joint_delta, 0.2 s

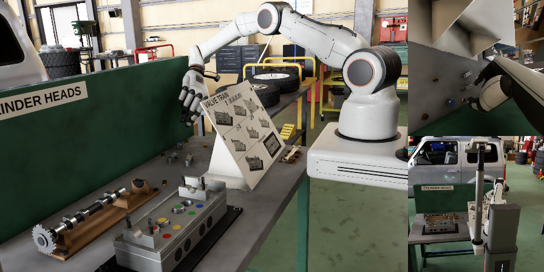R joints 21 59 54 -3 117 145, 713 -91 128, 36 36 -86, -74 67 -3, 25, tips 21 34 176, 21 99 178, 9 62 106, -14 57 94, -30 56 85. Torso joints 570. Base. Camera -13 1051 476, 47 -83 -29, -88 -48 -6

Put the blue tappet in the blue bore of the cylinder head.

R520530514637380598500t500500500i500500500m500500500r500500500l500500500 B500500500
